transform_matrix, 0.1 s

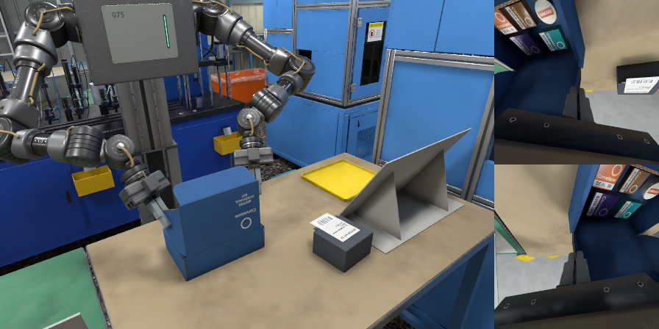R 591 -99 166, 58 32 -75, -49 87 -1, 2. L 573 162 166, 63 -23 -74, 36 93 2, 2. Base. Camera 1286 -210 633, -81 39 -43, 45 89 -4
right matrix: -0.649 -0.490 0.583 0.591 -0.373 0.872 0.317 -0.099 -0.663 -0.012 -0.748 0.166; gripper: 0.002
left matrix: -0.689 0.364 0.627 0.573 0.280 0.931 -0.233 0.162 -0.669 0.015 -0.743 0.166; gripper: 0.002
base: 0.000 0.000 0.000

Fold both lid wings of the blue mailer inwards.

right matrix: -0.730 -0.232 0.642 0.587 -0.173 0.973 0.155 -0.086 -0.661 0.002 -0.751 0.166; gripper: 0.000
left matrix: -0.740 0.095 0.666 0.570 0.074 0.995 -0.060 0.148 -0.669 0.005 -0.743 0.165; gripper: 0.000
